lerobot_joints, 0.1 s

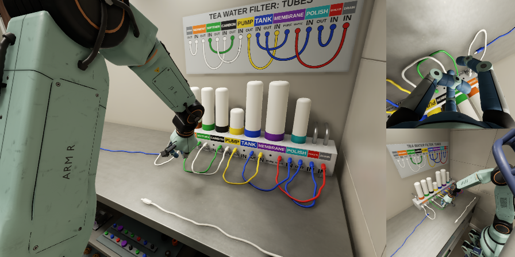R joints -5 6 115 39 32 -76, 470 131 78, 33 38 -87, 55 67 50, 31, tips 0 29 102, 18 11 147, -18 11 146. Torso joints 164. Base. Camera -52 -248 430, 80 49 -35, 50 -86 -6
{"j1.pos": -5.4, "j2.pos": 5.6, "j3.pos": 115.2, "j4.pos": 38.7, "j5.pos": 31.5, "j6.pos": -75.6, "grip.pos": 22, "thumb_x.pos": 0.0, "thumb_y.pos": 28.8, "thumb_z.pos": 101.9, "index_x.pos": 18.0, "index_y.pos": 10.9, "index_z.pos": 146.6, "middle_x.pos": -18.2, "middle_y.pos": 10.6, "middle_z.pos": 146.3, "t1.pos": 164.1, "forward.pos": 0.0, "left.pos": 0.0, "turn_left.pos": 0.0}

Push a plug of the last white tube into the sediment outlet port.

{"j1.pos": -3.7, "j2.pos": 3.1, "j3.pos": 117.8, "j4.pos": 37.5, "j5.pos": 42.5, "j6.pos": -93.3, "grip.pos": 22, "thumb_x.pos": 0.0, "thumb_y.pos": 28.8, "thumb_z.pos": 102.8, "index_x.pos": 17.9, "index_y.pos": 10.9, "index_z.pos": 146.6, "middle_x.pos": -18.1, "middle_y.pos": 10.6, "middle_z.pos": 146.3, "t1.pos": 164.1, "forward.pos": 0.0, "left.pos": 0.0, "turn_left.pos": 0.0}
